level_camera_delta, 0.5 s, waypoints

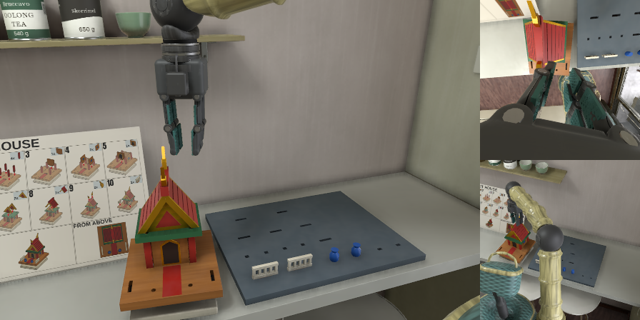R -101 203 622, -1 100 1, 100 1 -6, 26. Camera 535, -1 36 93, 100 2 0

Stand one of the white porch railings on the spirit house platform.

R582567509500553499500
